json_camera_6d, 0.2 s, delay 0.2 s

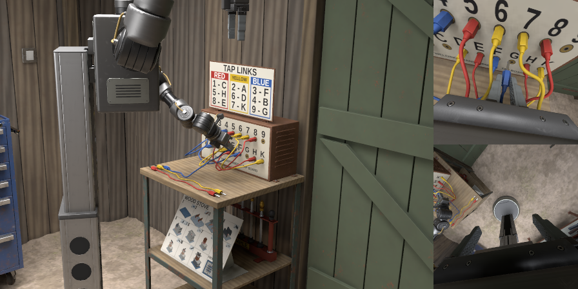R 60 -333 1510, -2 97 26, 21 26 -94, 110. L 63 18 2179, 57 50 65, 66 20 -73, 17. Base. Camera 1510, 2 -97 -26
{"right": {"position": [0.060, -0.333, 1.510], "rotation": [0.978, -0.039, 0.204, 0.207, 0.255, -0.945], "gripper": 0.110}, "left": {"position": [0.063, 0.018, 2.179], "rotation": [0.497, -0.841, 0.216, 0.656, 0.201, -0.727], "gripper": 0.017}, "base": [0.000, 0.000, 0.000]}

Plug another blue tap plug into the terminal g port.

{"right": {"position": [0.060, -0.333, 1.510], "rotation": [0.978, -0.038, 0.204, 0.207, 0.255, -0.945], "gripper": 0.110}, "left": {"position": [0.084, 0.057, 2.189], "rotation": [0.497, -0.840, 0.216, 0.656, 0.201, -0.728], "gripper": 0.000}, "base": [0.000, 0.000, 0.000]}
